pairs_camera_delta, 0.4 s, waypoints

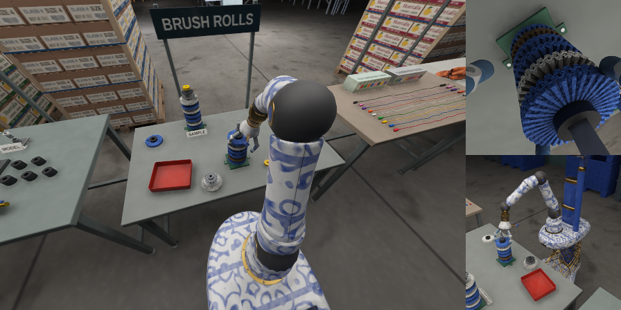R 50 -66 766, -23 45 87, -70 -70 18, 116, tips 0 -62 147, 59 33 146, -59 33 146. Base. Head -17 50. Camera 724, 0 -64 -77

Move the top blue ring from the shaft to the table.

position x=+0 y=+0 z=-1 grip=-32 thumb thumb_x=+0 thumb_y=+8 thumb_z=+1 index index_x=-21 index_y=-11 index_z=+0 middle middle_x=+21 middle_y=-11 middle_z=+0 | base forward=+0 left=+0 turn_left=+0.0 | head pan=+0.1 tilt=+0.0
